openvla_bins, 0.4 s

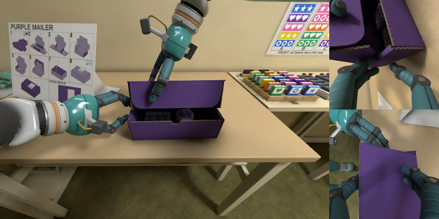R -27 -57 318, -44 75 49, -3 -56 83, 76, tips 0 -49 145, 12 41 147, -12 48 146. L -113 5 348, 54 -6 84, -24 94 22, 22, tips 0 20 146, 12 -22 147, -12 -18 146. Base. Head 0 38. Camera 1044, 0 -79 -61

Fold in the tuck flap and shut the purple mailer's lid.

129 136 129 153 127 128 122 128 128 128 128 128 128 128 128 128 128 128 128 128 128 128 14 128 128 128 128 130 127 128 128 128 128 128 128 128 128
